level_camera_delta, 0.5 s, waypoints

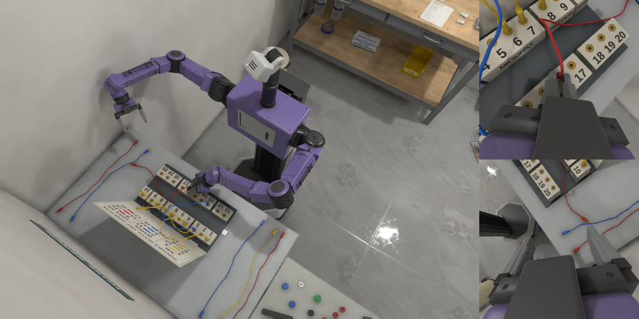R -481 1392 866, 27 84 -47, -87 0 -49, 94. L -219 1559 602, -66 75 -5, -7 0 100, 11. Base. Camera 2477, 1 90 44, 100 -1 0

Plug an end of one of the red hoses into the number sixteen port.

R500500500 L499522499501500495489 B500500500
